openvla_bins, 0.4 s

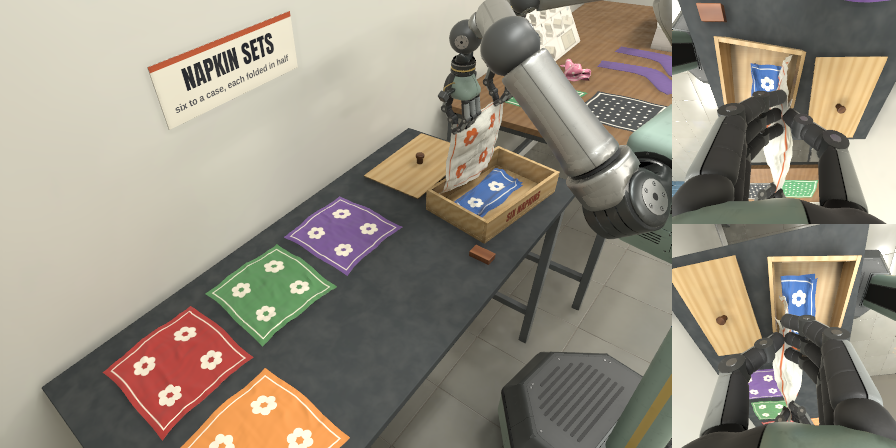R 466 -362 1371, 9 76 64, 68 43 -60, 0, tips 0 -9 144, 23 6 146, 0 8 146, -23 6 145. L 328 -267 1287, 9 76 65, -68 -43 59, 0, tips 0 8 144, 23 -6 146, 0 -10 146, -23 -6 145. Base. Camera 934, -9 -76 -64

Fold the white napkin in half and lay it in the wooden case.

130 127 129 128 129 129 0 128 128 128 128 128 128 128 128 128 128 128 128 129 128 132 128 129 129 0 128 128 128 128 128 128 128 128 128 128 128 128 128 128 128
